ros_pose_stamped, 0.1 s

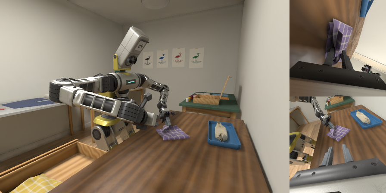R 406 -284 975, 1 89 -45, 100 -1 0, 30. L 373 69 830, 54 -66 -52, 33 -41 85, 24. Base. Camera 666 -860 1203, -46 87 -17, 89 46 0
right_pose: {position: {x: 0.4055, y: -0.2845, z: 0.9755}, orientation: {x: -0.606, y: -0.600, z: -0.373, w: 0.366}}
right_gripper: {position: 0.0296}
left_pose: {position: {x: 0.3733, y: 0.0694, z: 0.8300}, orientation: {x: 0.823, y: 0.291, z: 0.163, w: 0.461}}
left_gripper: {position: 0.0242}
base: {forward: 0.0000, left: 0.0000, turn_left: 0.000}

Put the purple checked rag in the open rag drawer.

left_pose: {position: {x: 0.3691, y: 0.0741, z: 0.8310}, orientation: {x: 0.822, y: 0.291, z: 0.163, w: 0.461}}
base: {forward: -0.0001, left: 0.0000, turn_left: 0.000}
